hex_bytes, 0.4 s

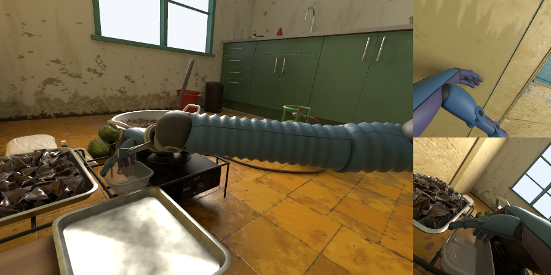R -207 263 505, -40 89 23, -59 -44 68, 13, tips 80 23 130, 23 50 142, 6 51 142, -11 50 137. L -178 -79 -9, -80 35 48, 54 11 83, 116, tips 15 27 139, 23 -111 142, 6 -111 142, -11 -111 137. Camera 487, 2 31 95, 100 -8 0

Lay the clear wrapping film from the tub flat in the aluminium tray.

8157DD8548767BF7F4EC9898822794800800800800800800800800800800800800800800800000800800800800800800800800800800800800
